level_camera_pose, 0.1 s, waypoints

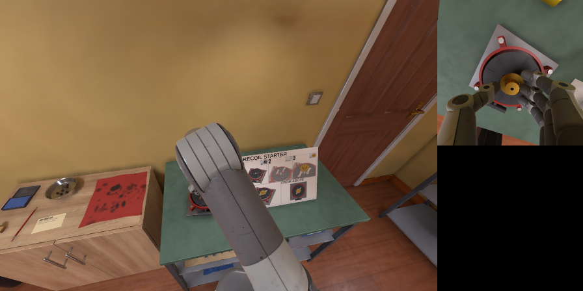R -78 759 509, -1 100 0, 84 0 54, 39, tips 0 -32 176, 30 30 178, 0 30 178, -30 30 178. Base. Camera 852, 0 66 75, 100 0 0
R481690377499600500584500554039t500500500i500500500m500500500r500500500 B500500500

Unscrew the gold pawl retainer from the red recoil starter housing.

R481690378500600500599500487040t500499500r500501500
